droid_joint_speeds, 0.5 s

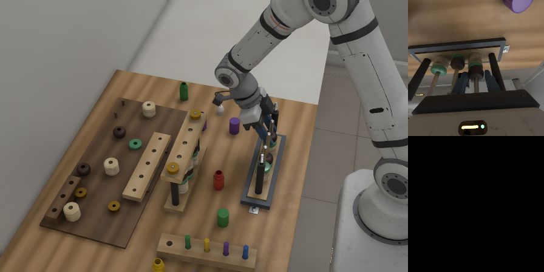R joints 24 31 118 -13 59 -15, 373 -184 90, -49 0 -87, 1 -100 -1, 40. Torso joints 509. Base. Camera 274 777 1082, 19 -66 -72, -96 -27 -1

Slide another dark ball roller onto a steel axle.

[-0.04, -0.24, -0.19, 0.06, 0.43, -0.08, 0.63, 0.000, 0.000, 0.000, 0.000]
